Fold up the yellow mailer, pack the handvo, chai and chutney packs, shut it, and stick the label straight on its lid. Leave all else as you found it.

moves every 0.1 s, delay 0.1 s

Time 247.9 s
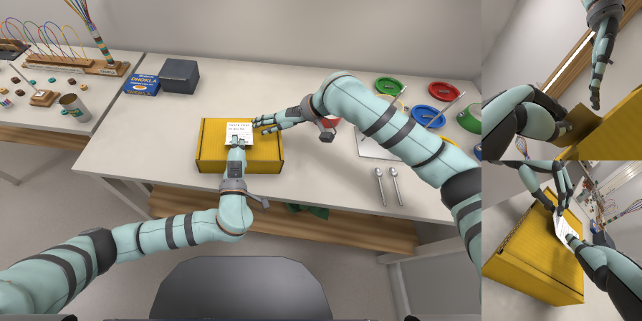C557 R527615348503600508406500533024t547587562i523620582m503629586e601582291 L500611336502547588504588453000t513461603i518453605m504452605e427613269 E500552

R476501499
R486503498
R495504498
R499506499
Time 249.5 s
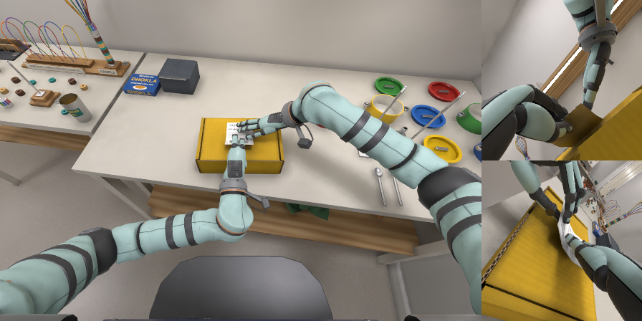C557 R520620348502600509406499533025t547587562i523620581m504631583e597586292 L500610336502547588504588453000t513462603i518452605m504452605e427613269 E500552

Ri499499502m500496505 L500496498t500502500i500497500m500497500
Ri499500501 L500497495t500508500i500494500m500494500
Ri499499502m500495506 L500497490t500516500i500490500m500490500
Ri499500501m499494507 L499497484t500517499i500492500m500493500e498502496
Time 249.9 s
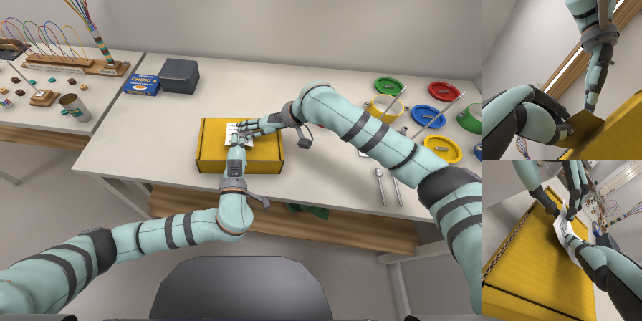C557 R520620348502600509406499533025t547587562i522621581m505631583e597586292 L500610335502547588504588453009t513469604i518448605m504447605e427613268 E500552

L499497477t500514499
Rm497493507 L497496471t500509499
Ri500498502m496493507 L486492470497502501500
Ri500499501m495493507 L473488476495504502500i499500500e467494489
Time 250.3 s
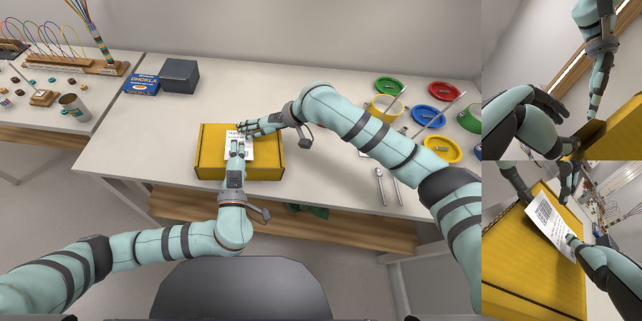C557 R520620348502600509406499533025t547587562i522621581m507630584e597586292 L500609326502547588504588453030t512484603i518442605m504442605e426614264 E500552

Ri500498502 L462489488494505502500t500500501e455485494
Ri501500500m495493508 L455491498493505502500t500498501e449478496
Ri501501499 L453492503493504502500t501496501e447472496
Rm495493508 L454492503494504502500t501495500e448465494
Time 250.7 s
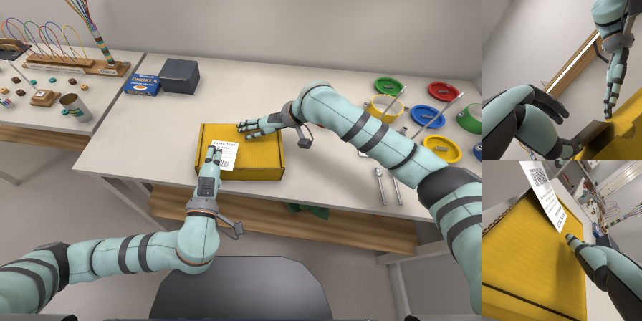C557 R520620348502600509405499533025t547587562i522620582m506630585e597586292 L482604320507556582497583444032t513486604i517442605m504442605e402605260 E500552

Ri501500499m494493508 L454492503494504502500t500495500e448458492
Ri500500499m494492508 L457492503494504502500t500496500e454455491
Ri500499500m494493507 L474495501496502501500e473470494
R502502501499501498500m494494506 L492497500t500498500
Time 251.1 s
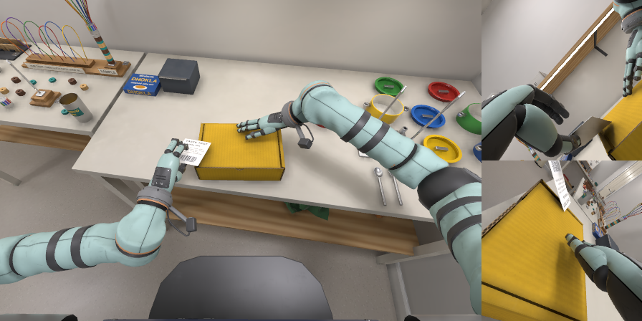C557 R520620348502600509405499532025t547587562i523620581m504629585e597586292 L464602321511564576491577437026t513480604i517442605m504442605e383588257 E500552

Rm495493507
Ri500501500
hold
Rm497492508 Lt499499500
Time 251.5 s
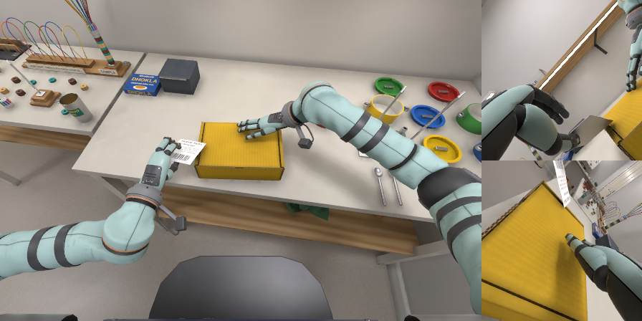C557 R520620348502600509405499532025t547587562i523621581m502629585e597586292 L463602321511564576491577436025t513479604i517442605m504442605e383588257 E500552

R501498500 L509495503500499500500t499500501
R501490500m498492508 L525488509500497500500
R508488499 L538487513500494500500e548538525
R518491495m500495504 L545492514500492500500e561540526
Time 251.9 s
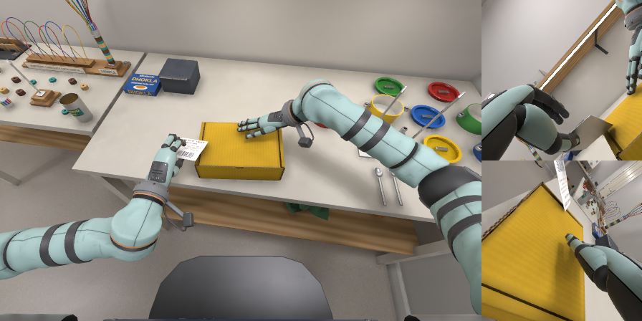C557 R520618348503600509406500533022t547587562i523621581m500624591e598584293 L470599324508564576493577436025t512479605i517442605m504442605e395598263 E500552

R525494492500501499500m503504496 L547496514501491501500e566535522
R526495491500501499500m503507493 L547497513501491500500e567526517
R526496491499501499500 L546501512500493500500e562517514
R525496492 L544507511500495500500t500500499e553509511
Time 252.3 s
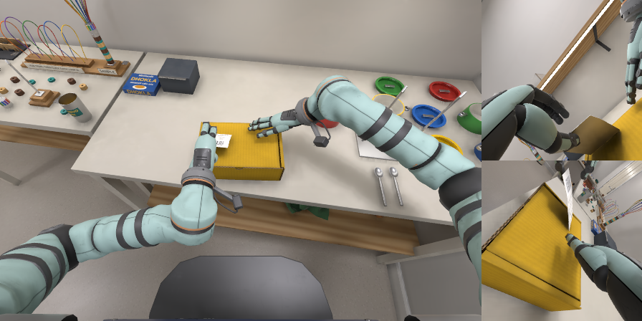C557 R530616345504600509406501534023t547587562i523621581m503627588e606581287 L489598331497564577502577436025t512479605i517442605m504442605e423610271 E500552

R518498494499500499500 L532511508500497500500e536504506
R508498497 L514512502t500501499e513502501
R501499498500500499500 L502512499e500501498
L498512497e496501497
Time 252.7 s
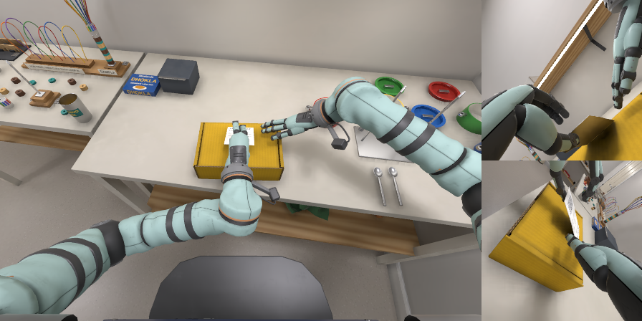C557 R537615343505600507406502534024t547587562i523621581m503628586e609580285 L501603334494564576504577436025t512479604i517442605m504442605e432612272 E500552

R498498499 L498512496
L498511495t501500500
L499509496
L500506498
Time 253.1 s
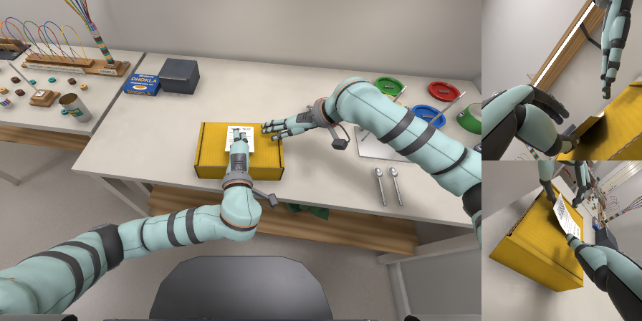C557 R537615343505600508406502534024t547587562i523621581m503628586e610580285 L501609332494564577504577436026t513480604i517442605m504442605e431613270 E500552

L500504499
L499501499
hold
Lt500500501
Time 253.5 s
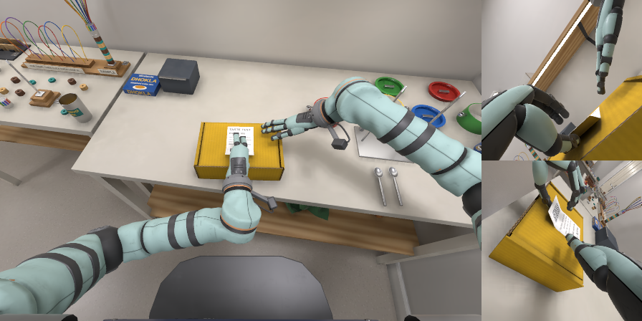C557 R537615343505600508406502534024t547587562i523621581m503628586e610580285 L501610332494564577504577436026t513480604i517442605m504442605e431613270 E500552

Lt500500501
R494499499
R484500500
R477500500500501500500
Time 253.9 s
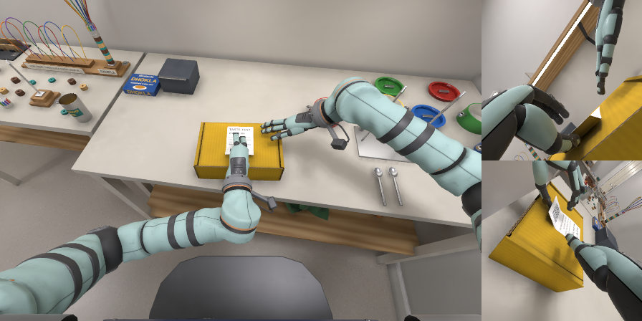C557 R535616343505600508406502534024t547587562i523621581m503628586e608581287 L501610332494564576504577436026t513480605i517442605m504442605e431613270 E500552

R475500500
R476500501
R476500501 Lt500499499
R481502499
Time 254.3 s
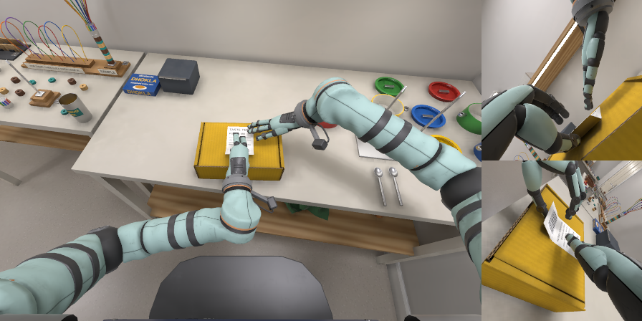C557 R525616344506600507406503535024t547587562i523621581m503628586e601582291 L501610332494564576504577436026t513480605i517442605m504442605e431613270 E500552

R490505499
R496506499
R499506499
R500506499
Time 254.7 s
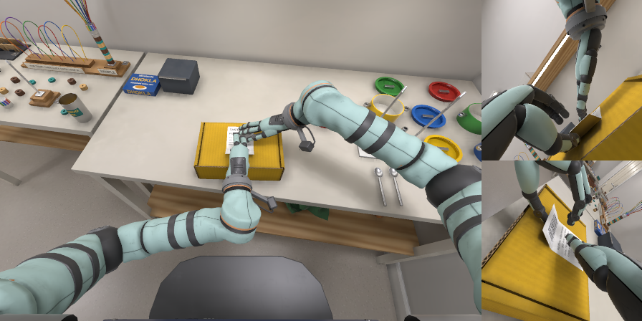C557 R521619344505600507406502535025t547587562i523621581m503629585e599584291 L501610332494564576504577436025t513479604i517442605m504442605e431613270 E500552

R501507499m501499501
R502509499i500498502
R502512499m501498503
R502511499i500497502m501497504 Lt500501500
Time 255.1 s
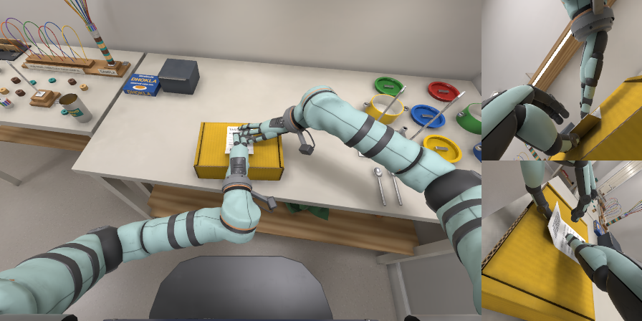C557 R521621344503600508406500535027t547587562i523623579m503632581e599586291 L501610333494564577504577436025t513479604i517442605m504442605e431613270 E500552

R501509499i500496504
Ri500497504m502495508
Ri500494508m502493510
Ri500493509m502492511
